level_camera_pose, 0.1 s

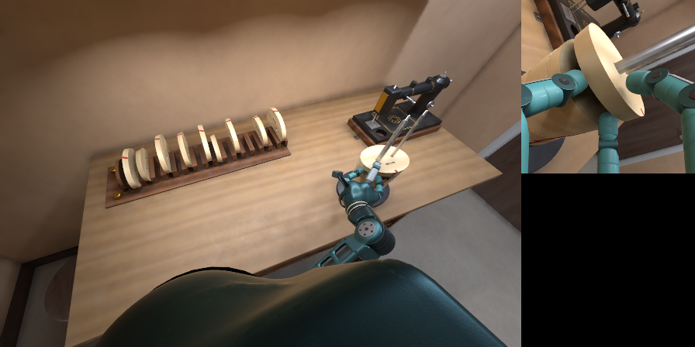R 340 516 382, 59 8 81, 72 -49 -48, 39, tips 0 -28 153, 23 13 152, -25 14 153. Base. Head -36 54. Camera 695, 0 81 59, 100 0 0
R585629346559508581572451452039t500500500i500500500m500500500 B500500500 E500500

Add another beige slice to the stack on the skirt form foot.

R585629345558515580574450455037t500502500m502499500
